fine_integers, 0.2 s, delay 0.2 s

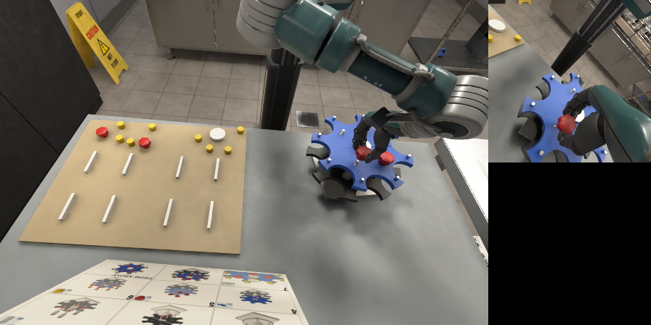R 511 -2 181, 9 0 -100, -99 7 -9, 27, tips 15 25 124, 24 67 125, 6 66 125, -10 42 56, -22 41 51. Base. Camera 808 -357 611, -58 13 -81, 17 98 4
51084,-187,18143,-21002,22477,-1013,2669,1534,2490,12422,2373,6669,12512,600,6648,12518,-993,4231,5613,-2172,4142,5107,0,0,0

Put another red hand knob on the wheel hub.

51166,-404,17081,-21100,22555,-1319,1186,1633,4464,11915,2246,5844,12292,586,5661,12122,-1040,4183,5661,-2109,4062,5171,10,5,1
